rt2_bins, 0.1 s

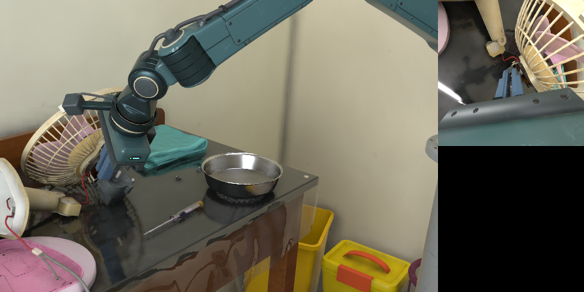R 649 36 75, 37 -44 -82, 29 -78 55, 6. Camera 536 856 426, -8 -93 -35, -100 7 4

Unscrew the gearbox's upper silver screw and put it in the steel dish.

0 128 128 128 116 144 156 255
